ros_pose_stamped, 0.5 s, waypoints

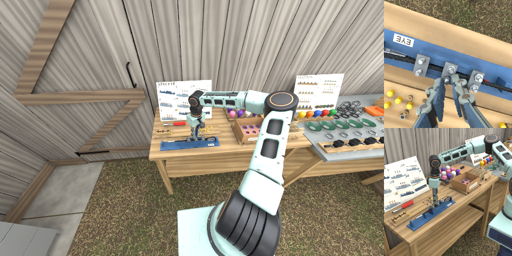R 541 41 80, 0 1 -100, -53 85 0, 14. Base. Camera -1 126 725, 68 -8 -73, -12 -99 0
pose: {position: {x: 0.5409, y: 0.0413, z: 0.0801}, orientation: {x: -0.276, y: 0.961, z: 0.003, w: 0.002}}
gripper: {position: 0.0138}
base: {forward: 0.0000, left: 0.0000, turn_left: 0.000}

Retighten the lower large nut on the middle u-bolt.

pose: {position: {x: 0.5418, y: 0.0378, z: 0.0801}, orientation: {x: -0.028, y: 1.000, z: 0.003, w: 0.003}}
gripper: {position: 0.0000}
